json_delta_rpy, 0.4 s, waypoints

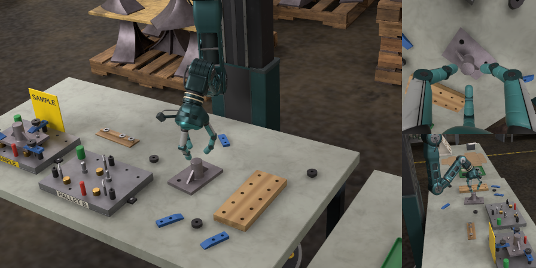R 328 92 107, 0 -1 -100, -100 -5 0, 51, tips 0 -34 152, 29 17 152, -29 17 152. Base. Camera 1520 1020 1080, -68 -51 -52, -56 82 -8

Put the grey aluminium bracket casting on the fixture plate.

{"arm": {"position": {"x": 2.9, "y": 0.7, "z": -45.4}, "rotation": {"roll": 0.4, "pitch": 0.1, "yaw": -0.4}, "thumb": {"thumb_x": 0.0, "thumb_y": -0.1, "thumb_z": 0.0}, "index": {"index_x": 0.1, "index_y": 0.0, "index_z": -0.1}, "middle": {"middle_x": 0.1, "middle_y": 0.4, "middle_z": -0.1}}}
